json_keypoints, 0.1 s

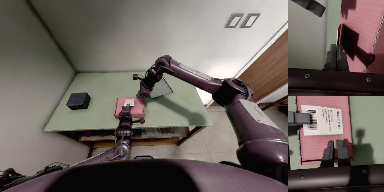R 531 23 140, 3 47 -88, 100 0 3, 6. L 468 87 116, 94 1 -34, -34 0 -94, 0. Base. Head -2 52. Camera 130 -3 655, 61 -2 -79, -3 -100 0
{"right": {"points": [527.1, -33.5, 245.5, 517.4, 23.2, 139.3, 543.6, 23.2, 140.1]}, "left": {"points": [355.8, 85.3, 157.5, 465.0, 86.7, 106.9, 471.9, 86.7, 125.8]}, "base": [0.0, 0.0, 0.000], "head": [-0.034, 0.908]}

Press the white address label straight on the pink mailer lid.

{"right": {"points": [528.3, -4.3, 233.3, 517.4, 52.4, 127.2, 545.4, 52.5, 128.1]}, "left": {"points": [352.2, 86.5, 140.6, 461.5, 87.7, 90.0, 468.3, 87.7, 108.8]}}
